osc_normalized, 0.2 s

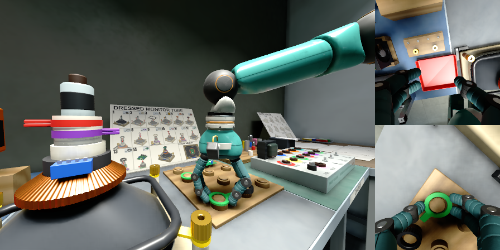R 444 -113 30, 1 0 -100, 45 89 0, 37, tips 0 -28 145, 12 27 146, -12 27 146. L 346 333 228, 0 0 -100, 17 -99 0, 53, tips 0 36 145, 12 -34 146, -12 -35 147. Base. Head -7 2. Camera 183 -11 196, 99 -12 -4, -12 -99 0

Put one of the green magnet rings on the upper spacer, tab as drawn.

[0.000, 0.000, 0.031, 0.000, 0.000, 0.000, 0.64, 0.000, 0.000, 0.000, 0.000, 0.000, 0.000, 0.000, 0.000, 0.000, 0.000, 0.000, 0.000, 0.000, 0.000, 0.000, 0.15, 0.000, 0.000, 0.000, 0.000, 0.000, 0.000, 0.000, 0.000, 0.000, 0.000, 0.000, 0.000, 0.000, 0.000]
